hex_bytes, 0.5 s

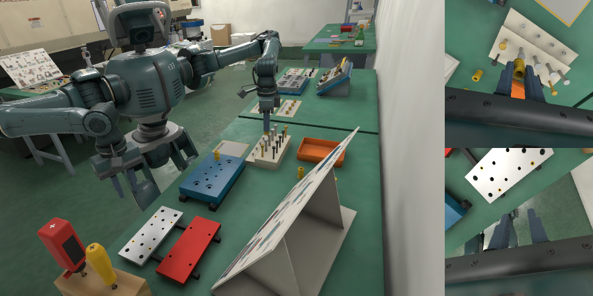R -293 427 523, 0 100 0, -76 0 -65, 29. L 124 420 819, 1 100 -1, 16 1 99, 19. Base. Camera 565, -4 52 85, 100 9 0

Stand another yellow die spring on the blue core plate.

800800800800800800BC4CE34C97B4800800800E25800800800
